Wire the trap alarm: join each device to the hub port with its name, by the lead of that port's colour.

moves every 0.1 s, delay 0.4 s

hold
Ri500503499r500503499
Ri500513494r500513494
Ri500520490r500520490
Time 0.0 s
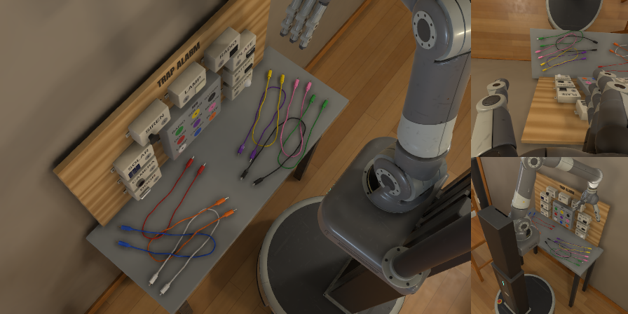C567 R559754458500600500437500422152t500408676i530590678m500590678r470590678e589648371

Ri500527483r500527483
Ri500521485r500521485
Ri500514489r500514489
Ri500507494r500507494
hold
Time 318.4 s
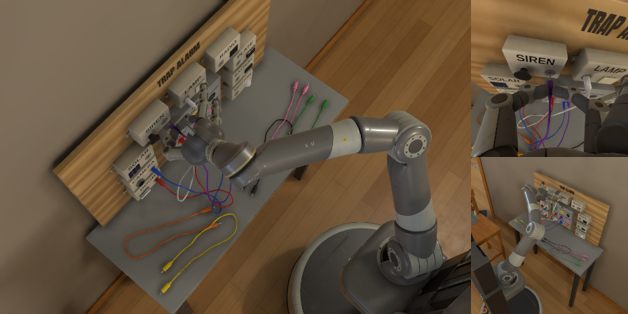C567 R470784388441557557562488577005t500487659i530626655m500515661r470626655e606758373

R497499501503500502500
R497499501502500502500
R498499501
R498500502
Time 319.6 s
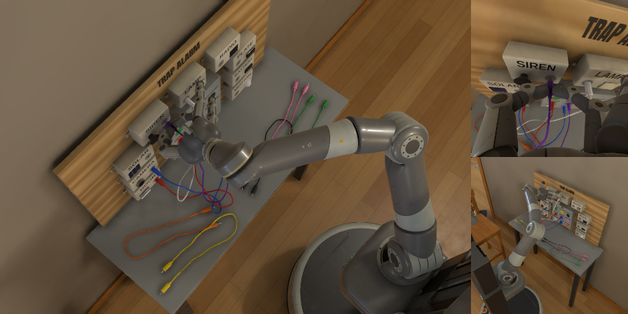C567 R468783390439554558563487577005t500486659i530626655m500515661r470626655e605758373

hold
hold
hold
hold
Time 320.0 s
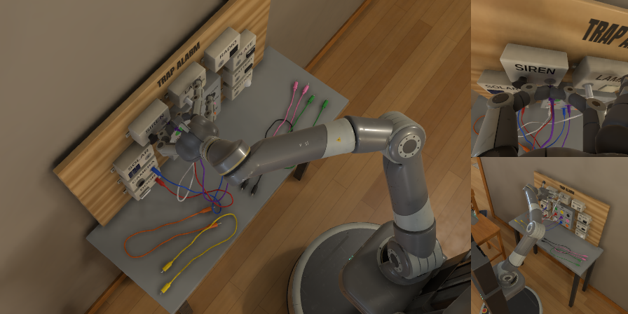C567 R467783391439554559563487577000t500490657i530626655m500508657r470626655e604759373

hold
hold
hold
hold
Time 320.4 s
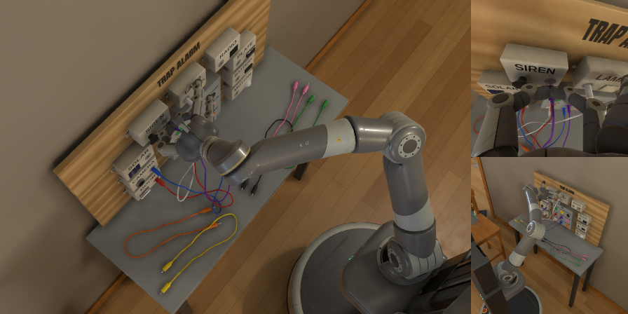C567 R467783391439554559563487577000t500490657i530626655m500508657r470626655e604759373

hold
hold
hold
hold
hold
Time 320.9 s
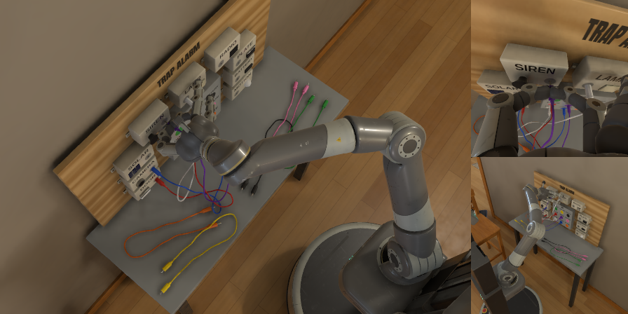C567 R467783391439554559563487577000t500490657i530626655m500508657r470626655e604759373

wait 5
Rt500492501i500499502m500507503r500499501
Rt500486501m500514503
Rt500487501
Rr500499501
hold
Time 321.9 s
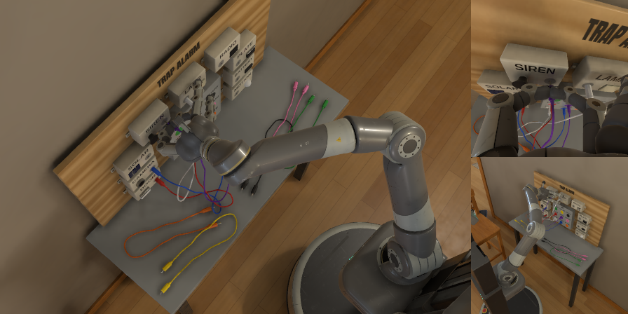C567 R467783391439554559563487577000t500490656i530626655m500508657r470626655e604759373

hold
Rt500500501m500499500
Rm500499500
hold
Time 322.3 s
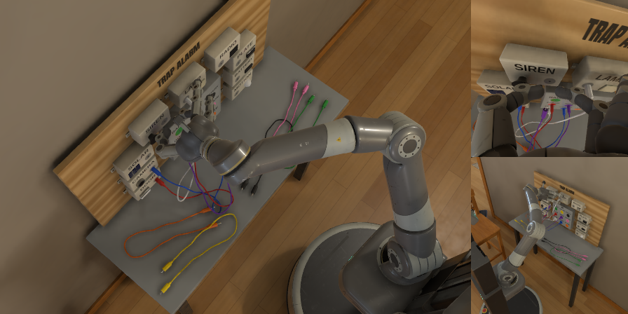C567 R467783391439554559563487577020t500478658i530625657m500521660r470625656e604759373

R501500499
hold
R503500497
R506500496501500501500
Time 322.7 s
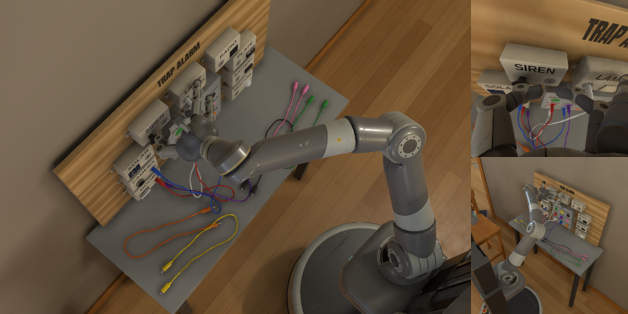C567 R467783391439554559563487577021t500476658i530625657m500521660r470625657e604759373

R508501495503500503500
R509504495504499506500
R508507496506498508500
R506507498507498509500
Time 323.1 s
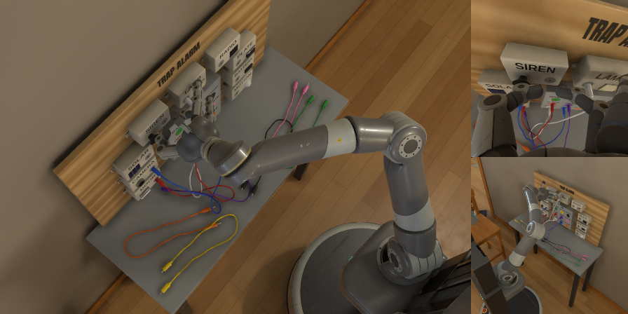C567 R467783390439554558563487577021t500477658i530625657m500521660r470625657e604758373

R503506498504498506500
R501503499501499502500
R500500500
hold
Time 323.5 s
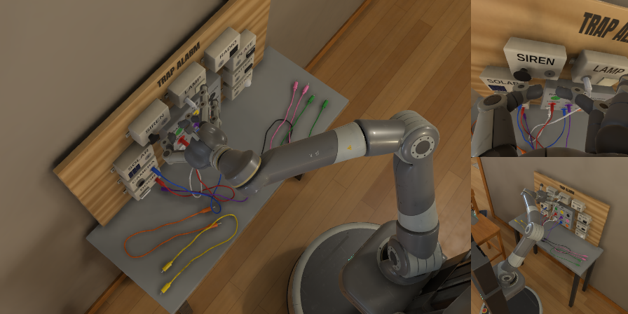C567 R471785388434545561563487577021t500477658i530625657m500521660r470625657e611755372

hold
R504494499
R509488499
R515484501499500501500e516497500
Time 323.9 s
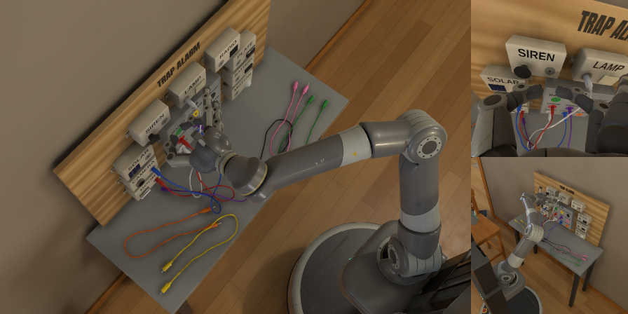C567 R471786388431539561562488577021t500477658i530625657m500521660r470625657e614755372

R519484506498500502500e521499504
R522487514496500503500e526501508
R522492520495500504500e527505513
R518500526496501504500e523509517
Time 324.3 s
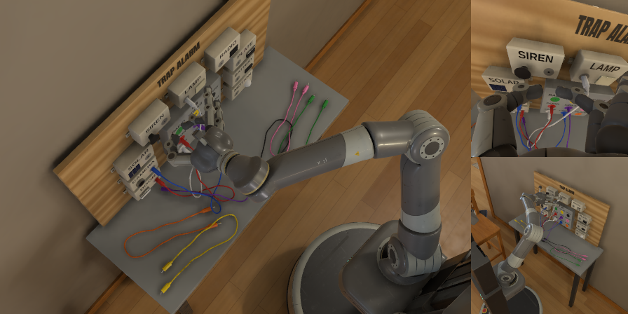C567 R473783387431539561562488577021t500477658i530625657m500521660r470625657e616753371

R513507527497500503500
R506513523498500502500
R500516518
R496516511499500500500
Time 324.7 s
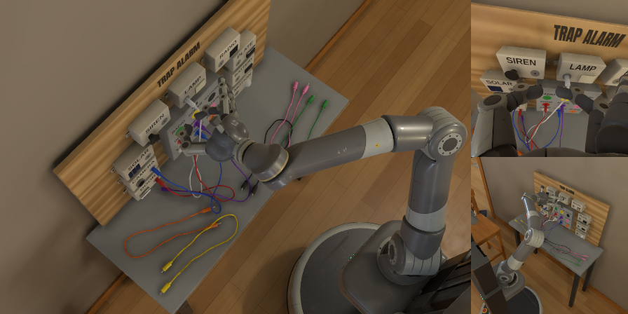C567 R482778393429539559563495578021t500477658i530625657m500521660r470625657e627754375

R496512507
R498506503
hold
hold
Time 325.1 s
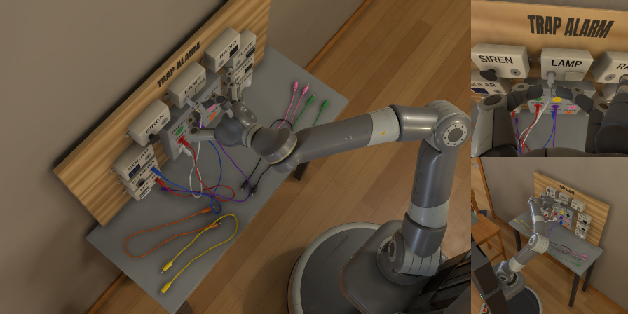C567 R485783403428539558563499578021t500477658i530625657m500521660r470625657e632759381

R501500501
hold
hold
hold
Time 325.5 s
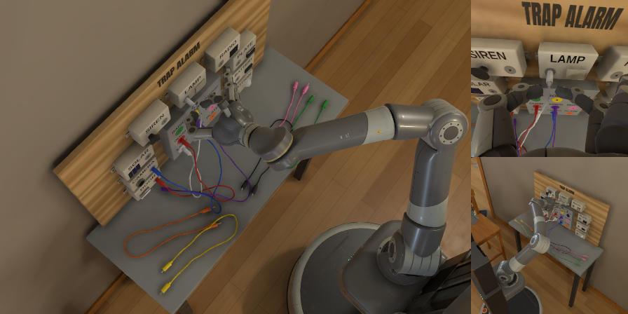C567 R484786405428539558563500578021t500477658i530625657m500521660r470625657e631760382

R499499500t500505500m500495500
hold
Rm500495500
Rt500504500m500495500
Rt500504500m500495500
Rt500504499m500495500
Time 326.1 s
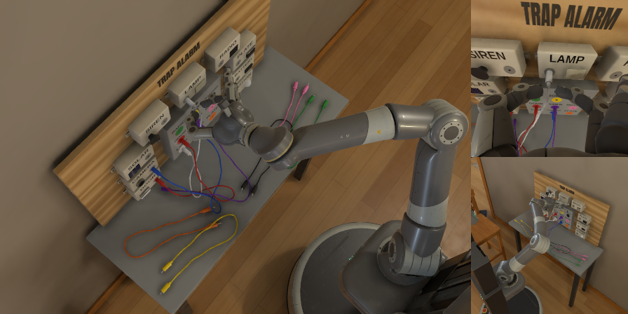C567 R484786405428539558563500578019t500478658i530625657m500520660r470625657e631760382

Rt500504499m500495500
R499500501t500504499m500495500
R498500502t500504500m500495500
R496500503t500504500m500495500
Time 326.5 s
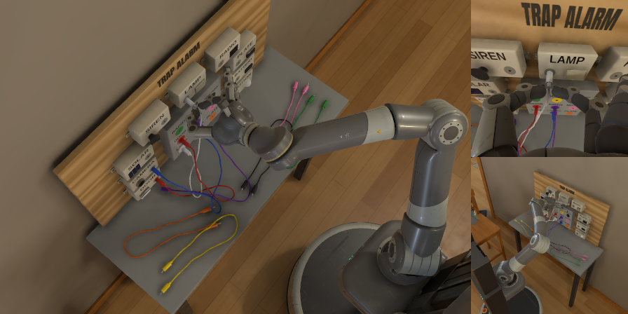C567 R484786405428539558563500578007t500483659i530625657m500513660r470625657e631760382

R495500503t500502498i500499501m500494497r500499501
R495500504t500508495i500494505m500485491r500494505
R493500506t500513491i500493506m500477484r500493506
R491500508t500515491i500492506m500476484r500492506
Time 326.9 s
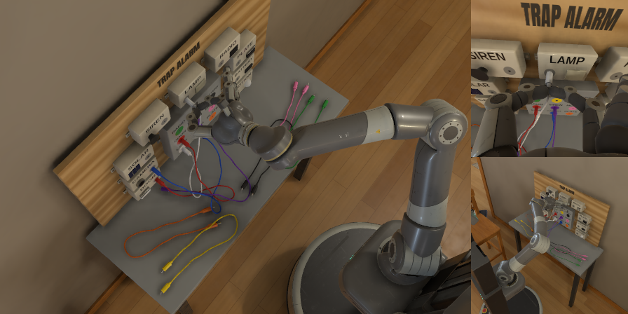C567 R484786405428539558563500578000t500486658i530625657m500509661r470625657e630760382

R490501509i500492506r500492506
R489502510i500492506r500492506
R489503510i500492505r500492505e491506506
Ri500492505r500492505
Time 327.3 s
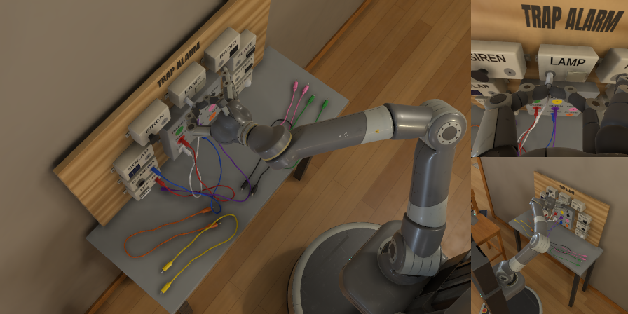C567 R483785405428539558563500578000t500486658i530620661m500510660r470620661e629760382

R492503508i500492505r500492505
R494503507i500492505r500492505
R496503504i500492505r500492505
R499503502
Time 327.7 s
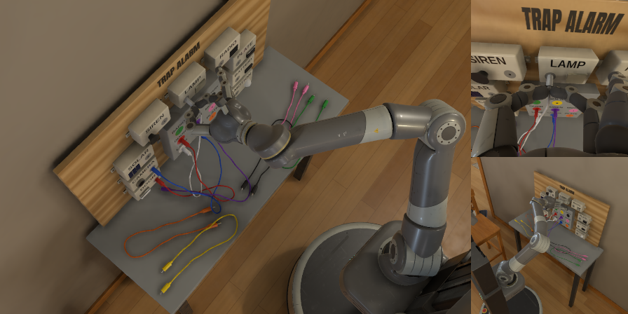C567 R482785406428539558563500578001t500487657i530611668m500511659r470611668e629760383

hold
R498503501
hold
hold
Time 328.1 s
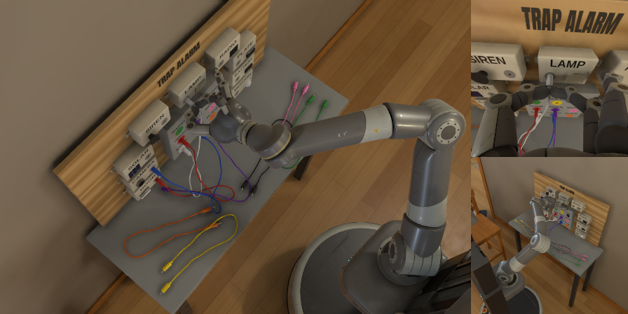C567 R482785406428539558563500578001t500487657i530601674m500511660r470601674e629760383

R498503501i500501499r500500499
R499503500t500508494i500507496m500485489r500507496
Rt500495498i500515491m500502496r500519488
R499502500t500486502i500516490m500515500r500523485
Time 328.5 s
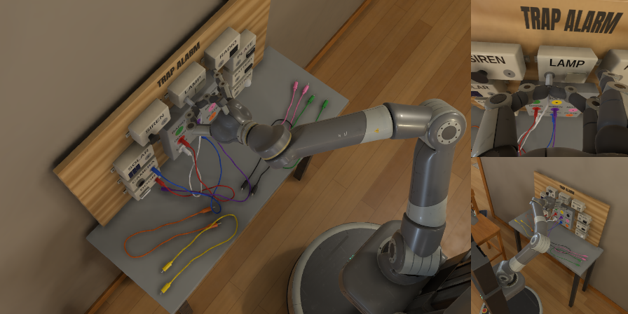C567 R483785406428539558563500578000t500486658i530598676m500510660r470598676e630760383

R500501499t500484502i500515489m500519501r500518486
R503499497i500513490r500511491
R511497491t500494500i500510492m500506501
R520496483499500499500t500498499e517494493
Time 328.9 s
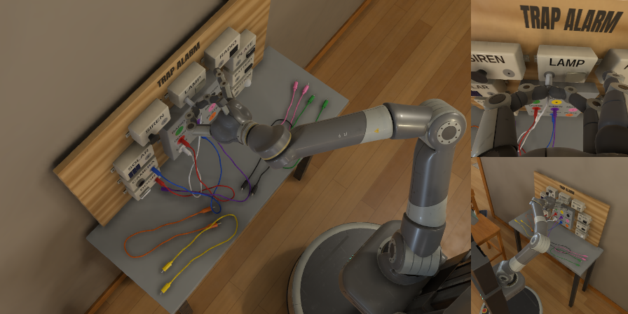C567 R483786406428539558563500578002t500485656i530608670m500510658r470610668e630760383

R532496475496500495500t500500499e524493491
R539501471493500491500e527493490
R542512472490500487500e523496492
R540525477488501483500e516499496
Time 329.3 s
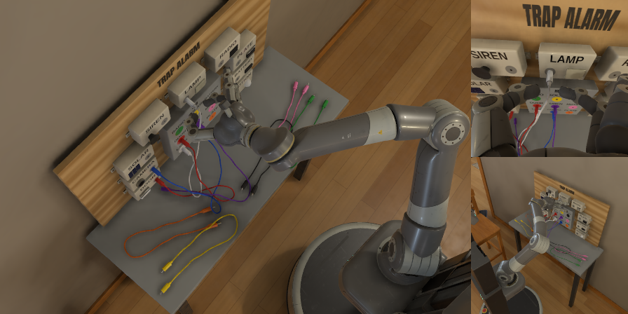C567 R486785403428539558563500578033t500471658i530624658m500527660r470625657e632759382

R535537484487501481500
R529546489488500481500
R521553494489500483500
R514557498490500485500
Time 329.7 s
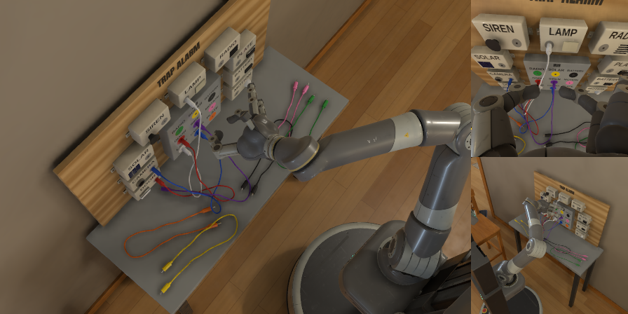C567 R503788391435555552563500578032t500471657i530625657m500527660r470625656e643757378

R509559499491500487500e486507512
R506559501492501489500e483509514
R503555502493501491500e481510513
R501550501495500492500e481511512
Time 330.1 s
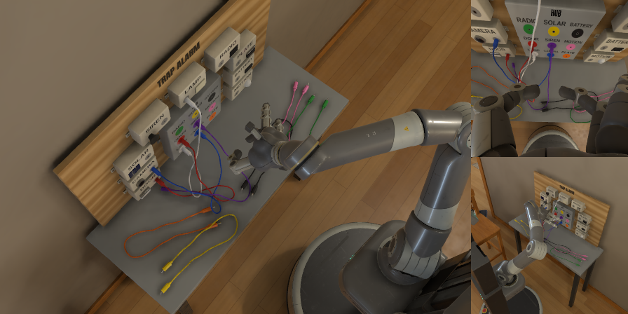C567 R515810387452577542563497578032t500471657i530625657m500527660r470625656e645758379

R499539501496500494500e484510511
R499527501497500496500e488507508
R500513501e494503504
R500504500e498501502
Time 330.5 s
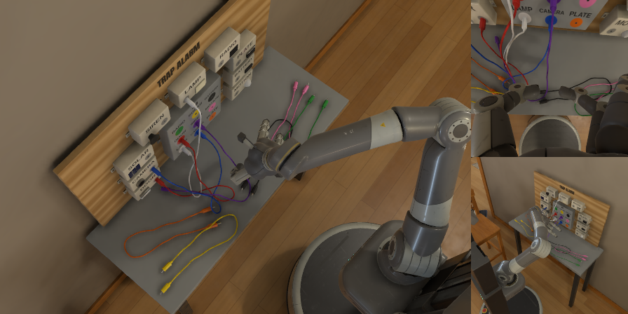C567 R517835387466588533563495578032t500471657i530625657m500527660r470625656e638761384

Re500501500
hold
hold
hold
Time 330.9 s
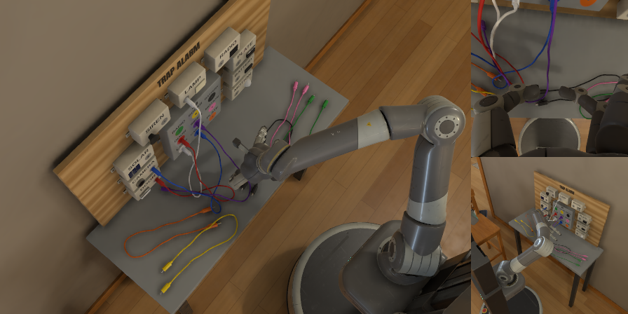C567 R517845387470591530563495578032t500471657i530625657m500527660r470625656e633764388

hold
R499507501
R498515502
R497523502
R497527502e491509509
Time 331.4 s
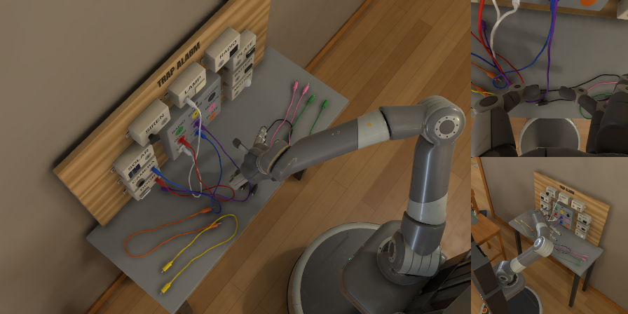C567 R517845387470591530563495578032t500471657i530625657m500527660r470625656e633765388

R497528503e490510510
R497526503e490509508
R498521502e492508506
R498515501e494506504
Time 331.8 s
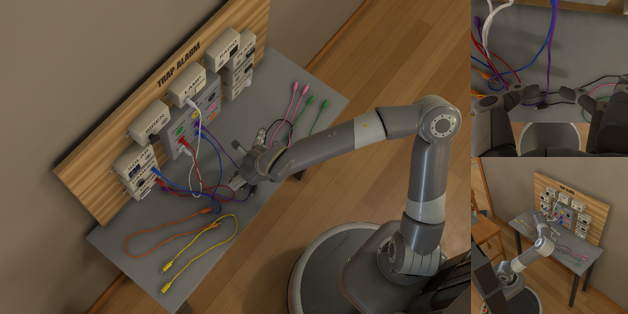C567 R516851388470591530563495578032t500471657i530625657m500527660r470625656e631766389

R499507501501501500500e497503502
R500501500e499501501
R500500499500500500500e501500500
R500500500
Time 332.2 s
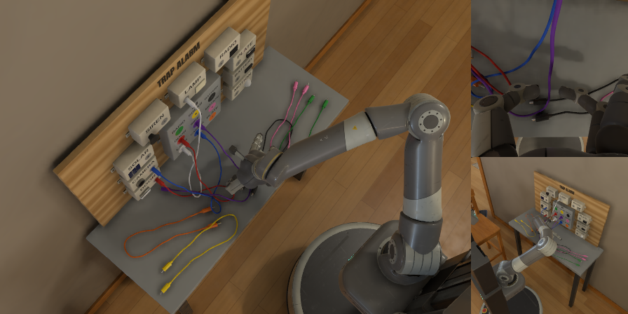C567 R515863389470591530563495578032t500471657i530625657m500527660r470625656e626770393

hold
hold
hold
Rt500505501m500495500
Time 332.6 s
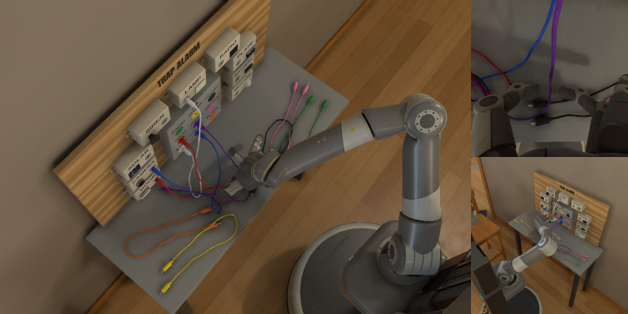C567 R515865389470590531563495577032t500471657i530625657m500527660r470625656e625771393

hold
Rt500504500m500495500
Rt500503500m500495500
Rt500503500m500495500
Rt500503500m500495500
Rt500504500m500495500
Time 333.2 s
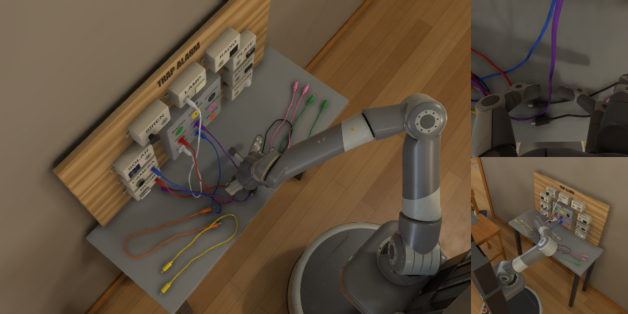C567 R515865389470591531563495577026t500474658i530625657m500523660r470625656e625771393

Rt500504500m500495500
Rt500504500m500495500
Rt500505499m500495500
Rt500505499m500495500
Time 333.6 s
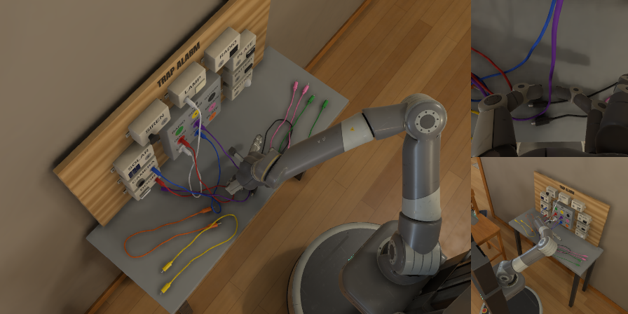C567 R515865389470591531563495577017t500477658i530625657m500518660r470625656e625771393

Rt500505499m500495499
Rt500504500m500495500
Rt500504500m500495500
Rt500505500m500495500
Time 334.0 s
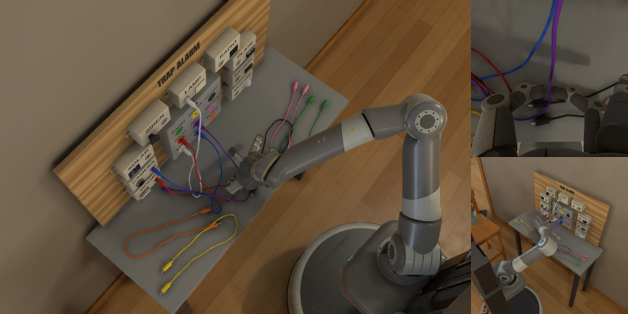C567 R515865389470591531563495577007t500482659i530625657m500512660r470625656e625771393

Rt500505499
Rt500506499
Rt500501498m500500498
Rt500502498m500498497r500499501
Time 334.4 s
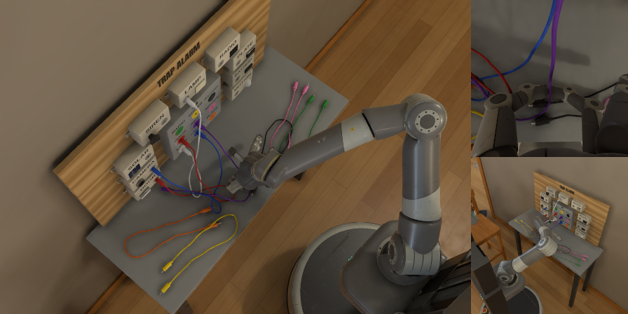C567 R515865389470591531563495577000t500486659i530625657m500507661r470625656e625771393

Ri500499501m500498497r500498502
Rt500502498i500497503m500496497r500495505
R502496499i500495504r500494505
R505488496501500501500i500495505m500497498r500495504
R507479493502500503500t500503498i500496503m500492497r500496503
R509472491502499503500t500506497i500495504m500487494r500494504e519486489
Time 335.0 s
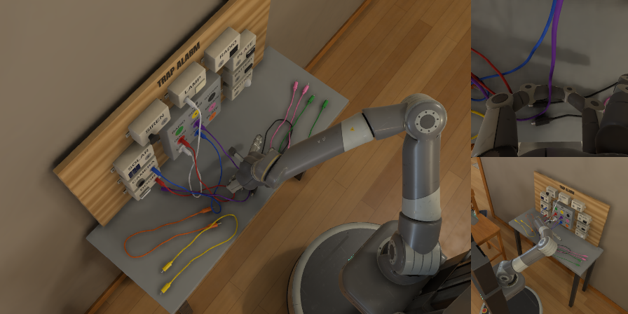C567 R515865389470591531563495577000t500488658i530624658m500508661r470624658e625771393

R509466491503499503500t500509495i500494504m500484491r500492506e520486488
R507463492503500504500i500496503r500492505e520486486
R505462491503500504500i500498502m500485491r500492505e518487485
R502462492503500504500i500499500r500492505e515489486
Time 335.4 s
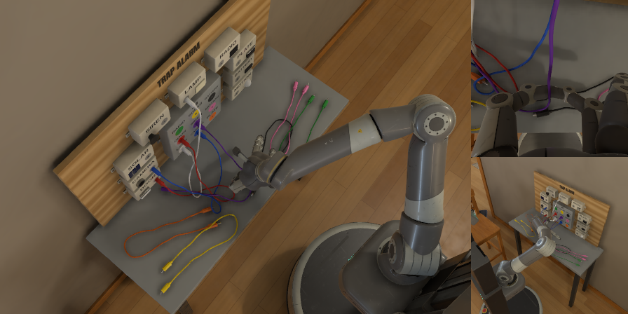C567 R517858387468589532563495577000t500488658i530617664m500506660r470617663e629768391

R500462492503500504500i500499500r500492505e512490487
R499462492504499504500i500497502r500492505e510491487
R497462491504499504500i500493504r500494503e508491488
R496462491503500504500e505492489
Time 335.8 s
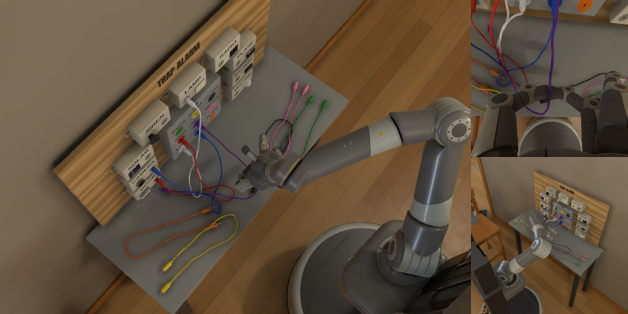C567 R520841383462585536563495578000t500488658i530609670m500506660r470607670e638762385

R495461491503500503500i500497502r500498501e503492489
R494462491503500503500i500497501r500497501
R492463491502500503500
R490463490502500502500
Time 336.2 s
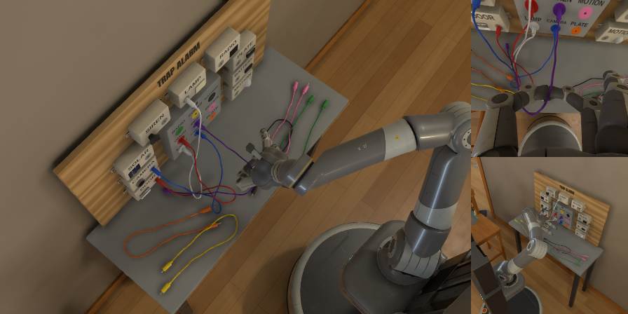C567 R519824380457581540562495578000t500488658i530604672m500506660r470598675e643758379

R489463489502500502500i500496502r500499500
R489464489502500503500i500495502
R491463491
R493461492501500502500
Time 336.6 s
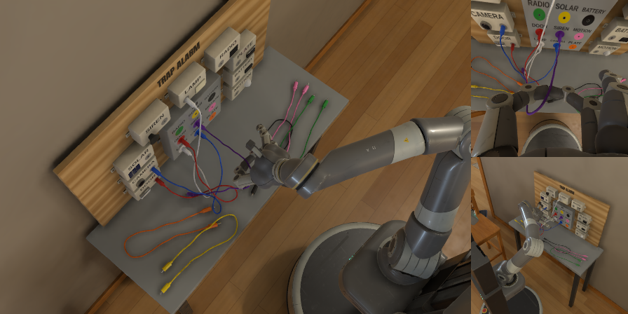C567 R516807376453577543563495578000t500488658i530599674m500506660r470595676e643754374

R496459493
R500458496
R501459497
R503460495501499500500
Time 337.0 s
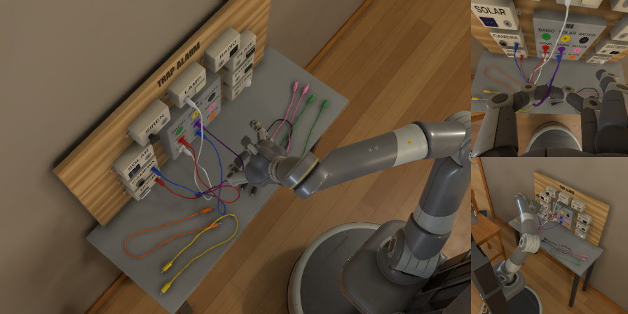C567 R511791372451575545563495577000t500488658i530595676m500506661r470594676e640750369

R504464493t500508495m500482487
R505469492m500480485
R505474490m500477481
R506480489t500504498
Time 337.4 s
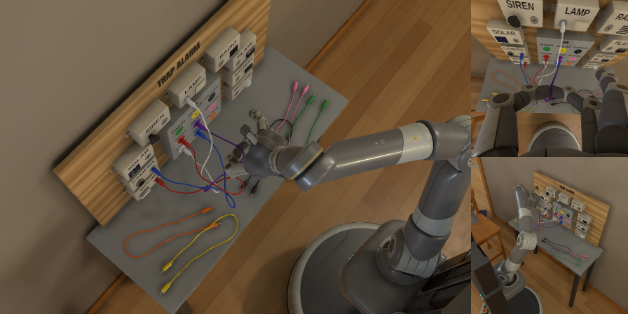C567 R510776372451575545563495577000t500491658i530594676m500508664r470594676e638748364

R506483488
hold
hold
Rt500503498
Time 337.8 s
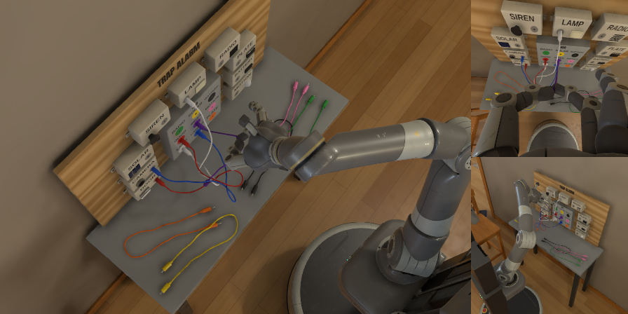C567 R510769373452576544563495578000t500496655i530594676m500514672r470594676e636747362

Rm500473477
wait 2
R501495496
R494505505502500501500
R490503510502500501500m500474478
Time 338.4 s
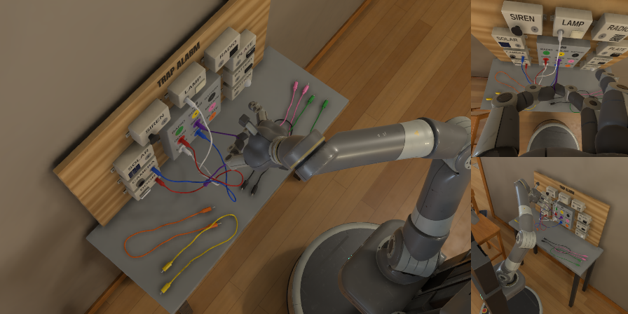C567 R510769373451576543563496578000t500497655i530594676m500514672r470594676e636747363

R487499513t500502500
R487494517502500501500
R488489520m500476481
R490485522
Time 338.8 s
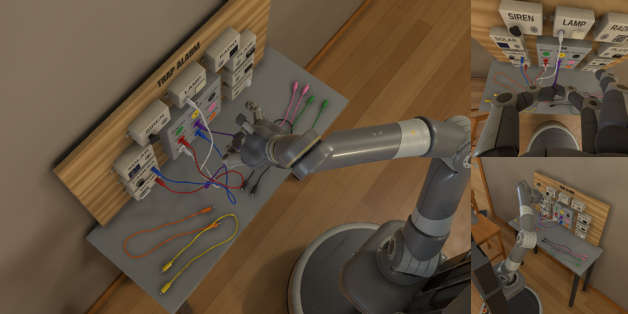C567 R507772375451576543562496578000t500497653i530594676m500512669r470594676e635747364

R492485522
R495486523
R498487524
R502488525
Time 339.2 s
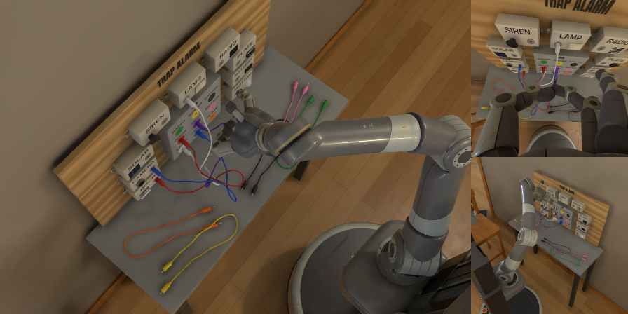C567 R502769383450575545562495578000t500496652i530594676m500512668r470594676e630748365

R505488524
R509489524
R512491524
R517491522
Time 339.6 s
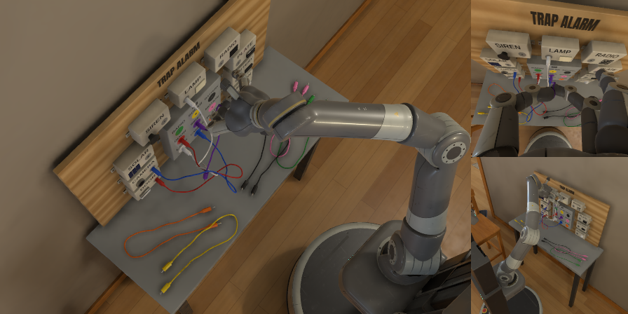C567 R499764394451575544562495578000t500496652i530594676m500512669r470594676e625750367

R520492520
R522495519
R523497518
R523498515e520506509
